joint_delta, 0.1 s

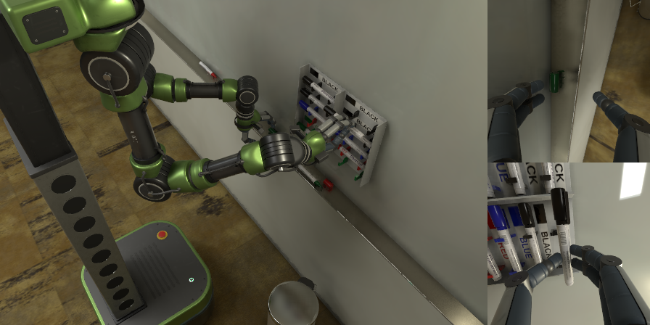R joints 42 -4 124 35 -76 -37, 554 -440 364, 99 1 10, -10 0 99, 9, tips 0 -17 144, 12 9 147, -12 9 147. L joints -34 20 69 3 -94 34, 562 -63 35, 55 1 -84, -84 1 -55, 73, tips 0 46 146, 12 -45 147, -12 -44 146. Torso joints 706. Base. Camera -117 -976 1153, 36 56 -75, 83 -56 -2

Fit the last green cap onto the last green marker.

R501502502493503502491t500517493i500487494m500485493 L502501498507502504501t500500500i500500500m500500500 B500500500
